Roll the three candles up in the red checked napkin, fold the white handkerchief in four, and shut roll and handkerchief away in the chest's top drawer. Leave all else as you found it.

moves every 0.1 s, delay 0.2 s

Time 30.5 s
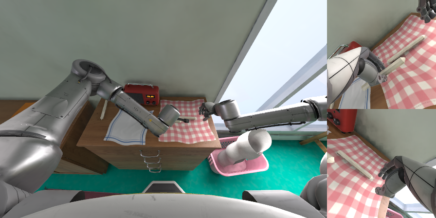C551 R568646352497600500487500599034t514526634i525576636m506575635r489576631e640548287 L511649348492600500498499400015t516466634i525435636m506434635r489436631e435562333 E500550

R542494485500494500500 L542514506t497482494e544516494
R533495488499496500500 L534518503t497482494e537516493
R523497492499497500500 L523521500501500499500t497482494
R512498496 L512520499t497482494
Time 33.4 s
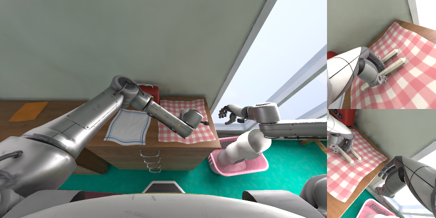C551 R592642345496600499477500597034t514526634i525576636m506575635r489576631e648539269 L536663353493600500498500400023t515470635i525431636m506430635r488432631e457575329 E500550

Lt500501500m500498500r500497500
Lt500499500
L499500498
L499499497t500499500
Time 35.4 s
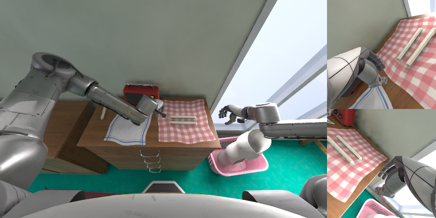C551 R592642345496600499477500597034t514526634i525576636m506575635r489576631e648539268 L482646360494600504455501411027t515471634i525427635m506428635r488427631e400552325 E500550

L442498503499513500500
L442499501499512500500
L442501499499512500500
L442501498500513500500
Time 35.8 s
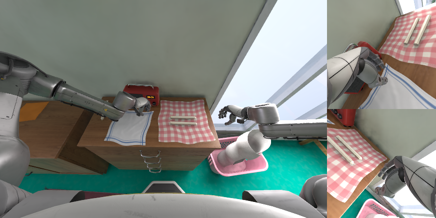C551 R592643345496600499477500597034t514526634i525576636m506575635r489576631e648540269 L461646361494600505441500419027t515471634i525427635m506428635r488427631e380546313 E500550

L442501497500513499500
L442501497499513499500
L442502496499513500500
L444502498500512500500
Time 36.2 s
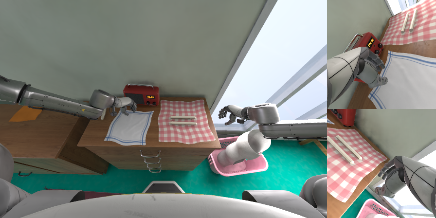C551 R593643345496600499477500597034t514526634i525576636m506575635r489576631e648540269 L437646361496600505426500433027t515471634i525427635m506428635r488427631e366542298 E500550

L446502500500512500500
L448504504499513500500
L453506510499513500500e503501504
L459509515500513500500e506509510
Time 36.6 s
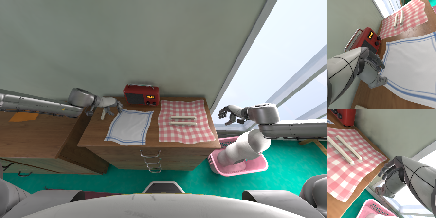C551 R593643345496600499477500597034t514526634i525576636m506575635r489576631e649540269 L414646361497600506414501448027t515471634i525427635m506428635r488427631e361538291 E500550

L463512520500513500500e512513519
L467512525500513500500e514521522
L469514526499512501500e517528525
L470514524499512501500
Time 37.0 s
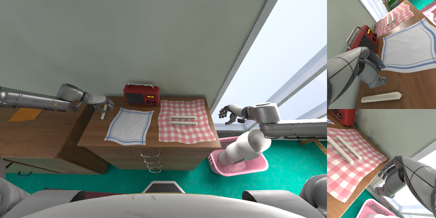C551 R593642345496600499477500597034t514526634i525576636m506575635r489576631e649539269 L398649369499600507406501466027t515471634i525427635m506428635r488427631e363544295 E500550

L473512522500511500500
L478509518501509500500
L484506512501506501500e515527514
L490505506500503501500e511522508
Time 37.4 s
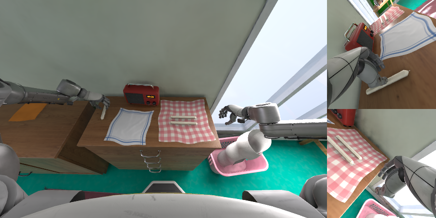C551 R593642345496600499477500597034t514526634i525576636m506575635r489576631e649539268 L387654379500600507402501482027t515471634i525427635m506428635r488427631e370556303 E500550

L495503502500501501500
hold
hold
hold
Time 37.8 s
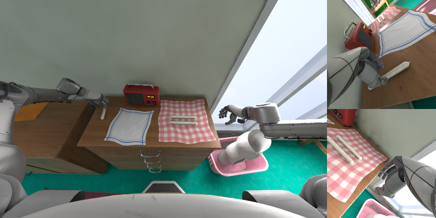C551 R593643345496600499477500597034t514526634i525576636m506575635r489576631e649539268 L384655381499600507401500485027t515471634i525427635m506428635r488427631e372561304 E500550

hold
hold
L500501498
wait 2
L499502498t500501500i500499500m500498500r500498500
Lt499505500i500495500m500495500r500495500
L500504497t499507500i500494500m500493500r500493500
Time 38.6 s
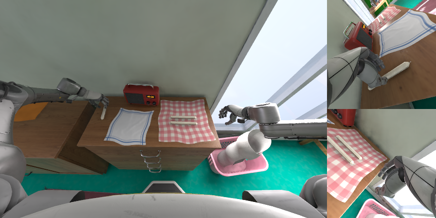C551 R593643345496600499477500597034t514526634i525576636m506575635r489576631e649539268 L384655381499600507401500485028t515471634i525427635m506427635r488427631e372561304 E500550

L501505497t499505500r500495500
L501507497
L500508498i500499500
L500510498
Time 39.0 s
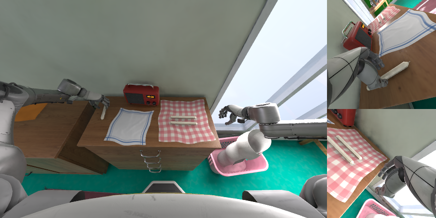C551 R593643345496600499477500597034t514526634i525576636m506575635r489576631e649539268 L385657380499600507401500485040t514477634i525421635m506421635r488420631e372562304 E500550

L500511498
L499512498
L499512498
L500510499
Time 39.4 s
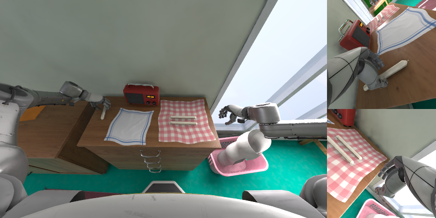C551 R593643345496600499477500597034t514526634i525576636m506575635r489576631e649539268 L385662380499600507401500485041t514478634i525421635m506420635r488420631e373566305 E500550

L499506499
L500503498
hold
hold
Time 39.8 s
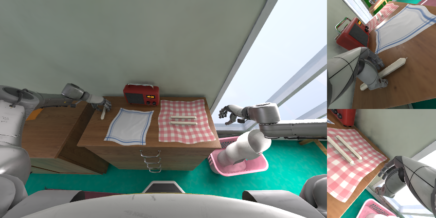C551 R593643345496600499477500597034t514526634i525576636m506575635r489576631e649539268 L385664380499600507401500485041t514478634i525421635m506420635r488420631e374569305 E500550

hold
Lt501496500i500503500m500503500r500503500
Lt501495500i500504500m500505500r500505500
Lt501495500i500505500r500505500
Lt501496500i500505500m500505500r500505500
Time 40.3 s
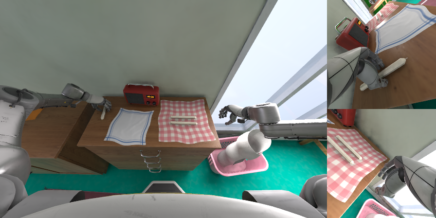C551 R593643345496600499477500597034t514526634i525576636m506575635r489576631e649539268 L385664380499600507401500485035t514475634i525423635m506423635r488423631e374568305 E500550

Lt501497500i500505500m500505500r500505500
Lt501497500i500505500m500505500r500505500
Lt501497500i500505500m500505500r500505500
Lt501496500i500505500m500505500r500505500
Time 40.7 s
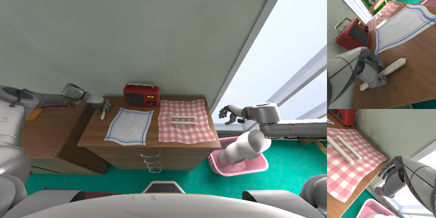C551 R593643345496600499477500597034t514526634i525576636m506575635r489576631e649539268 L385664380499600507401500485023t515470634i525430635m506430635r488430631e374568305 E500550

Li500505500m500505500r500505500
Lt501496500i500505500m500505500r500505500
Lt500501500i500505500m500499500r500501500
Lt500496499i500502499m500501499r500501500
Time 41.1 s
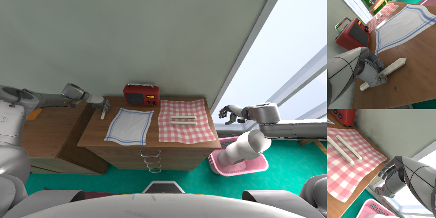C551 R593643345496600499477500597034t514526634i525576636m506575635r489576631e649539268 L385664380499600507401500485017t515468634i525435636m506435636r488435632e374568305 E500550

Lt501489497i499504498m500503499r500502499
Lt502482495i499507497m500505498
Lt502482495i499509497m500505498r500503499
Lt502482495m500505498
Lt501483495
Lt501483495i498509497
Lt501483495
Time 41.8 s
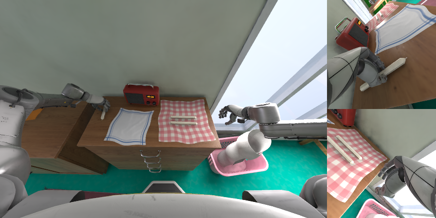C551 R593643345496600499477500597034t514526634i525576636m506575635r489576631e649539268 L385664380499600507401500485015t516467634i525436635m507435635r488436631e374568305 E500550

Lt501483495
Lt501483495
Lt501483495
Lt501483495
Lt501483495
Lt501483495
Lt501483495
L499498499t501483495
L499493499t501483495
L501488497t501483495
L505483494500498500500t501483495
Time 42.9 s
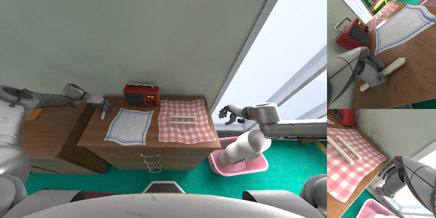C551 R593643345496600499477500597034t514526634i525576636m506575635r489576631e649539268 L385663380499600507401500485015t516467634i525436635m507435635r488436631e373567305 E500550

L512481488500496500500t501483495
L520481481500494499500t501483495
L528483476500491499500t501483495
L536485471500488499500t501483495e486467483
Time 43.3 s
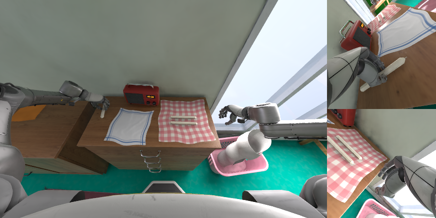C551 R593643345496600499477500597034t514526634i525576636m506575635r489576631e649539268 L389656377498600507402499481015t516467634i525436635m507435635r488436631e367556300 E500550

L542488468500487499500t501483495
L544490470500488499500t501483495
L546492476500488499500t501483495
L549494483500487499500t501483495
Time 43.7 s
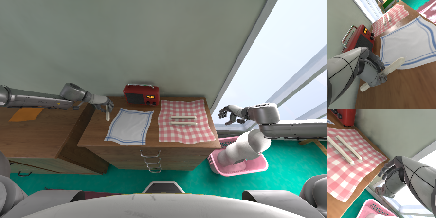C551 R593643345496600499477500597034t514526634i525576636m506575635r489576631e649540269 L405651365497600506407500464015t516467634i525436635m507435635r488436631e361544292 E500550

L551496489500487499500t501483495
L553498494500487500500t501483495
L554499497500487500500t501483495
L555499497500487499500t501483495
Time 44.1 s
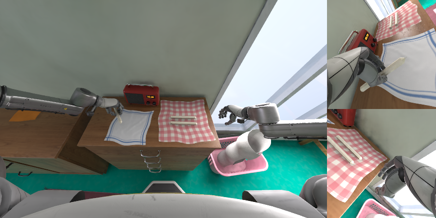C551 R593643345496600499477500597034t514526634i525576636m506575635r489576631e649540269 L427648360496600506415500447015t516467634i525436635m507435635r488436631e365541297 E500550

L554499494501487499500t501483495
L552500490501488500500t501483495
L551501485501488500500t501483495e536504532
L551502481501487500500t501483495e539507532
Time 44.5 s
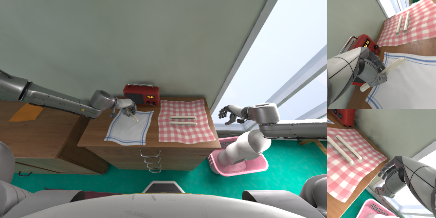C551 R593643345496600499477500597034t514526634i525576636m506575635r489576631e648540269 L450647358495600505427500431015t516467634i525436635m507435635r488436631e375542308 E500550

L551502479500487500500t501483495
L551502478500487500500t501483495
L551502477501487500500t501483495e550516529
L551503477501487500500t501483495i499508497e557514528
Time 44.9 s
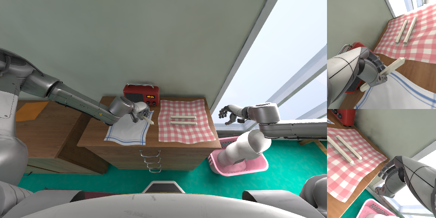C551 R593643345496600499477500597034t514526634i525576636m506575635r489576631e648539269 L472647351494600504442500418015t516467634i525436635m507435635r488436631e390547320 E500550

L550503478500487501500t500483495
L551502478500488501500t500483495m499506498
L551502478501488500500t500483495e564519515
L550503479501487500500t500483495e565517511
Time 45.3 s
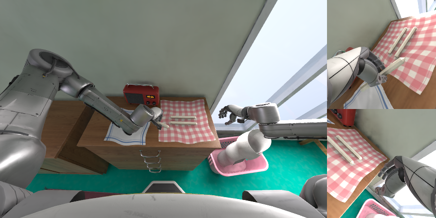C551 R592643345496600499477500597034t514526634i525576636m506575635r489576631e648539269 L494648342493600502459499409015t516467634i525436635m507435635r488436631e413555330 E500550

L550506484500487500500t500483495e564518506
L549509493500487500500t500483495e561518501
L547511502501487500500t500483495e555517497
L542515510501488500500t500483495e548517494
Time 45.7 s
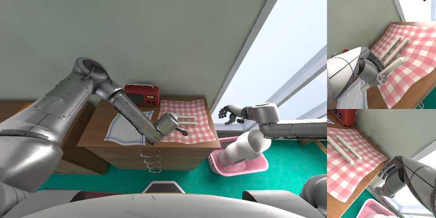C551 R592643345496600499477500597034t514526634i525576636m506575635r489576631e648539269 L518650335493600501480499402015t516467634i525436635m506436635r488436631e439563333 E500550

L534518513500490500500t500483495
L526519512500493499500t500483495
L516518509501496499500t500483495
L506517504501498499500t500483495
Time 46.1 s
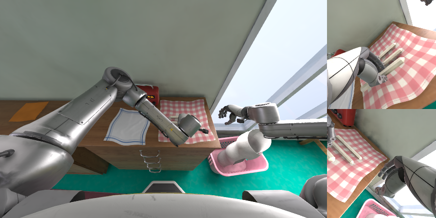C551 R592643345496600499477500597034t514526634i525576636m506575635r489576631e647539269 L533657339492600499494499400015t516467634i525436635m506436635r488436631e456571330 E500550

L501514501t500483494
L499510500t500483494
L499506499t500483495
Lt500483495
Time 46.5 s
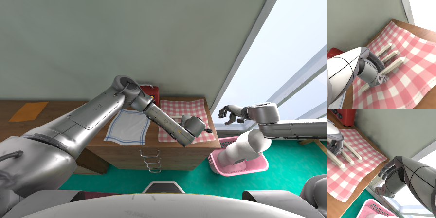C551 R592643345496600499477500597034t514526634i525576636m506575635r489576631e648539269 L536663341493600500497500400015t516467634i525435635m506436635r488436631e458576329 E500550

Lt499483495
Lt499483495
Lt499483495
Lt499483495
Lt499483495
L498500500t499483495
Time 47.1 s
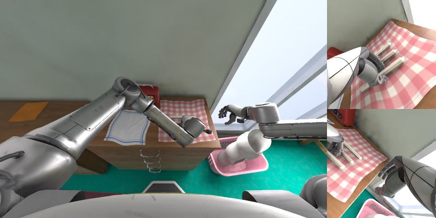C551 R592643345496600499477500597034t514526634i525576636m506575635r489576631e648539269 L536664341493600500497500400015t516467634i525436635m506436635r488436631e458576329 E500550

Lt499483495m500506497
Lt499483495
L499500499t499483495
Lt499483495
Rt500498500i500501500m500502500r500502500 Lt499487496i499506498m500504498
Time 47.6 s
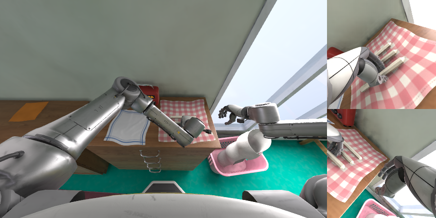C551 R592643345496600499477500597034t514526634i525576636m506575635r489576631e648539269 L536664341493600500497500400015t516467634i525436635m506436635r488436631e458576329 E500550

Rt499495500i500505500m500505500r500505500 Lt500496499i500502499m500501499r500501500
Rt499494500i500506500m500507500r500507500 Lt500501500i500499500m500499500r500499500
Rt499495500r500505500
Li500499500m500499500r500499500
Lt500501500i500499500m500499500r500498500
Lt500503500i500497500m500497500r500497500
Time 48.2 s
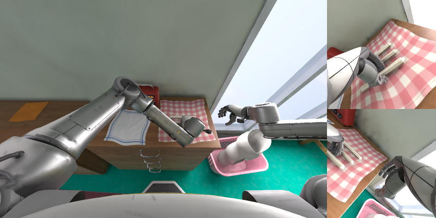C551 R592643345496600499477500597047t513519634i525582636m506583635r489583631e648539269 L536664341493600500497500400018t515469634i525434635m506434635r488435631e458576329 E500550

Lt499505500i500495500m500493500r500493500
Lt500503500i500495500r500493500
Lt500500499
Lt500499500
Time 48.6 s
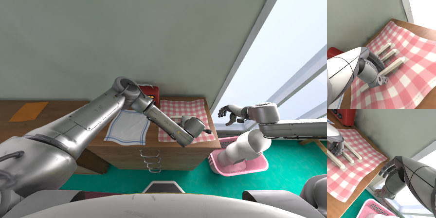C551 R592643345496600499477500597048t513519634i525582636m506583635r489583631e648539269 L536664341493600500497500400028t515473634i525429635m506428635r488428631e458576329 E500550

L499501498t500499500
L499500498
L499499497e507496500
L499496497
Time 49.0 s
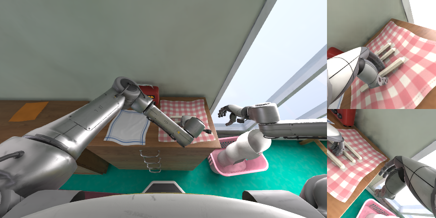C551 R592643345496600499477500597048t513519634i525582636m506583635r489583631e648539269 L536664341493600500497500400028t515472634i525428635m506427635r488426631e458576329 E500550

R497501498 L499491498
R495502497500501500500 L497485498
R491504495500502500500 L493481497
R487506493500503500500 L487481497500500499500
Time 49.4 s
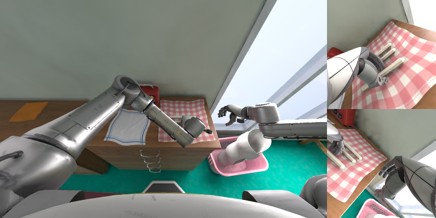C551 R591643345496600499477500597048t513519634i525582636m506583635r489583631e647540269 L536661340493600500497500400028t515472634i525428635m506427635r488426631e457573330 E500550

R483508491501505500500 L479486494500500498500e482487506
R479510490500506500500 L471492492500499497500e476492505
R478510489500506500500 L463498491500499497500e467496504
R477510489500505500500 L458503490500500497500e462500502
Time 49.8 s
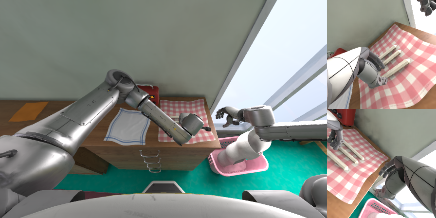C551 R586645342496600500483500599048t513519634i525582636m506583635r489583631e647544272 L530654339496600500497500400028t515472634i525428635m506427635r488426631e449569332 E500550

R477511489500506500500 L457504489500500496500e459501500
R477511489500506500500 L458504489500500496500e460501498
R478511489500506500500 L464504491499500497500e465500497
R478511489500506500500 L471504492499500497500e472498497
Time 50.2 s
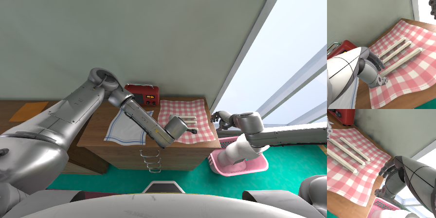C551 R577650338495600500492500600048t513519634i525582636m506583635r489583631e645551278 L513654335501600501497501400028t515472634i525428635m506427635r488426631e431570332 E500550

R480510490500505500500 L479503494
R483509491500504500500 L487502497500499499500
R488506494500503500500 L494501498
R492504496500502500500
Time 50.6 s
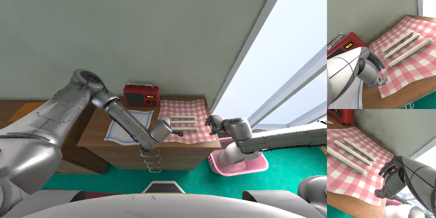C551 R568654333495600500501500600048t513519634i525582636m506583635r489583631e642559283 L502655332505600500498500400028t515472634i525428635m506427635r488426631e421570330 E500550

R495502497 L499501499
hold
hold
hold
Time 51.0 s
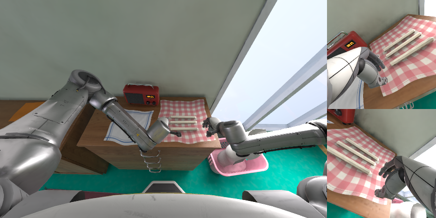C551 R566655332495600500502500600048t513519634i525582636m506583635r489583631e641562285 L502655332505600500498500400028t515472634i525428635m506427635r488426631e421570330 E500550

R499501499 L499501499t499504500i500495500m500496500r500496500
R500503499 L499503499t499507500i500492500m500493500r500493500
R500504500 L499504499t499509500i500491500m500491500r500491500
R500505500 L499505499500501500500
R499506500 L499506499
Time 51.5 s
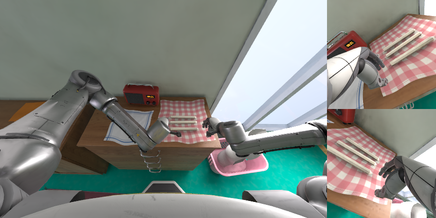C551 R566656333495600500502500600048t513519634i525582636m506583635r489583631e641562285 L502656332505600500498500400042t514478634i525420635m506420635r488419631e421571330 E500550

R499506499 L499507498
R500506499 L499507498
R500507499 L498507499
R499509499e498500504 L498509499
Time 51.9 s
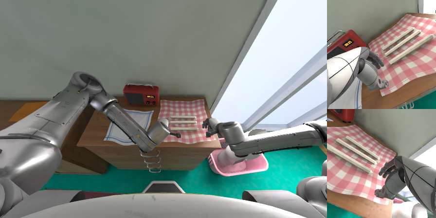C551 R566659333495600500502500600048t513519634i525582636m506583635r489583631e641564285 L502659332505600500497500400047t513481634i525418635m506417635r488416631e421572330 E500550

R499510499 L499510499
R499511499 L499512499
R500512499 L499512499e504503500
R499510499 L499510499
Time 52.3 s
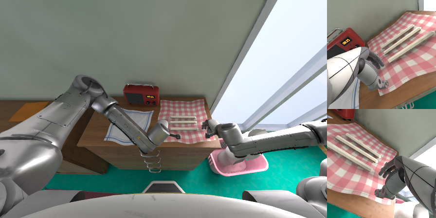C551 R566662333495600500502500600048t513519634i525582636m506583635r489583631e640566286 L502662332505600500497500400047t513481634i525418635m506417635r488416631e421576329 E500550

R499507499 L500506499
L499504498
L499504499m501500501
hold
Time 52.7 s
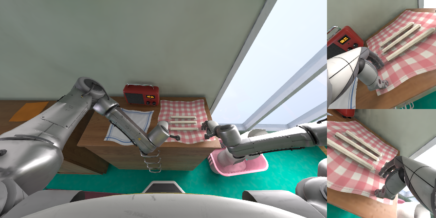C551 R566665334495600501502500600048t513519634i525582636m506583635r489583631e640568287 L502665332505600500497501400047t513481634i525418635m506417635r488416631e422577329 E500550

Rm501500501
Rt500503500i500497500m501499501r500498500 Lt500499500i500501500m500501501r500502500
Rt501506501i500494500m500496501r500495500 Lt501495500i500505500m500504500r500505500
R499504498t501505500m500496500r500495500
Rt501506500i500494500m500495500r500495500 Li500505500m500504500r500505500
R499504499t501506500i500494500m500495500r500495500 Lt501496500i500505500m500504500r500505500
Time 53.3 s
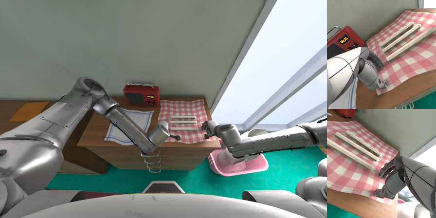C551 R566664334495600500502500600042t514520635i525577636m507580635r489579631e640568287 L502665332505600500497500400042t514479634i525422635m507420635r488421631e422577329 E500550

Ri500494500r500495500 Lr500505500
Rt501506500i500493500m500496501r500495500 Lt501496500i500505500m500504501r500505500
R500503499t501507499i500493499m500495500r500495500 Lt501495500i500505500m500504501r500505500
Rt501507500i500493500m500495500r500495500 Li500505500r500505500
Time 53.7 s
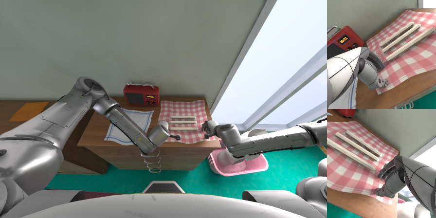C551 R566664334495600500502500600033t514523635i525569636m507575635r489573631e639567287 L502665332505600500497500400036t514478634i525427635m507423635r488427631e422577329 E500550

Rt501506500i500494500m500495500r500495500 Lt501495500i500505500m500504500r500505500
R499504498t501505500i500495500m500495500r500495500 L498505498t501495500i500505500m500505500r500505500
Rt501506500i500493500m500495500r500494500 Lt501495500i500505500r500505500
Rt501506500i500494500m500495500r500494500 Lt501495500i500506500m500504500r500505500
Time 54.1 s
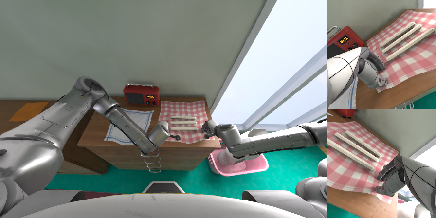C551 R566664334495600500502500600020t515530635i525562636m507569635r489566632e639568287 L502664332505600500497500400027t515474634i525433636m507428635r488433631e422577329 E500550

R500504499t501506500i500493499m500495500r500494500 L499504500t501494500i500506500m500504500r500505500
Rt501507500i500493499m500495500r500494500 Lt501494500i500507499m500504500r500506500
Rt501507500m500495500r500494500 Lt501494500i500507499m500504500r500506500
R500504499t501508499m500495500r500494500 L498505499t501494500i500506500m500504501r500506500
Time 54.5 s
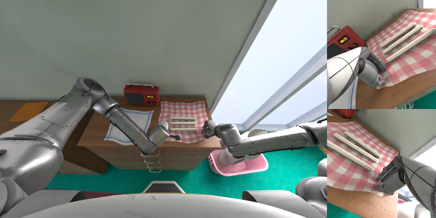C551 R566664334495600500502500600007t516535635i525554636m507563635r489559632e640567287 L502664332505600500497500400018t515470634i525439636m507433635r488440632e422577329 E500550

Rt501504499m500495500r500494500 Lt501493500i500505500m500504500r500506500
Rm500495500 L498505500t501493500i499506499m500505500
R500503499m500494500 Lt501492500m500505500
R500504499m500494500 L498504500t501497499m500505500
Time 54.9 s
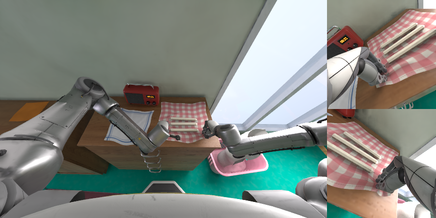C551 R566664334495600500502500600001t516537635i525551635m507556636r489552632e640568287 L502664332505600500497500400007t516466635i525446636m507438635r488447632e422577329 E500550

Rt502519495i497492497m499496498 Lm500505500
Rt504534486i495485493m499493495 Lt500500499m500505500
Rt506545478i493479489m499490493 L499504499m500505500
Rt506544477 L499505499m500505500
